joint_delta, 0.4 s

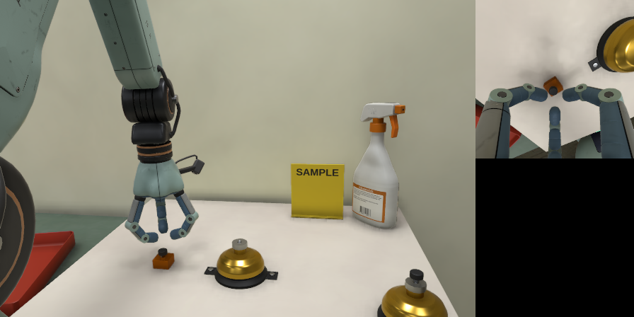R joints -23 18 121 -8 32 164, 353 156 57, 1 0 -100, -70 -72 0, 26, tips 0 -21 133, 18 11 133, -18 11 133. Torso joints 221. Base. Camera -105 -309 362, 81 53 -25, 53 -85 -4

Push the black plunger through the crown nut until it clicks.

R493511500501488507499i500500500m500500500
